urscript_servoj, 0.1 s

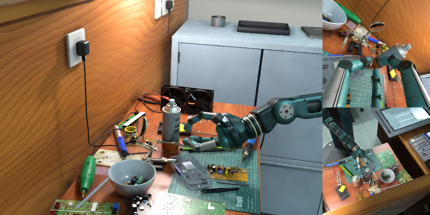R joints -66 -1 84 21 -19 68, 343 425 84, 81 48 -34, 57 -78 26, 27, tips 0 -22 153, 19 11 153, -19 11 153. Torso joints 676. Camera -385 988 563, 77 -49 -40, -53 -85 3
servoj([-1.1535, -0.0162, 1.4575, 0.3642, -0.3319, 1.1952])
rq_move(209)
set_thumb([0.000, -0.022, 0.153])
set_index([0.019, 0.011, 0.153])
set_middle([-0.019, 0.011, 0.153])
set_torso([0.676])

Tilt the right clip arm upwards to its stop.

servoj([-1.1451, -0.0010, 1.4287, 0.4015, -0.3237, 1.1554])
set_thumb([0.000, -0.021, 0.152])
set_middle([-0.018, 0.011, 0.153])
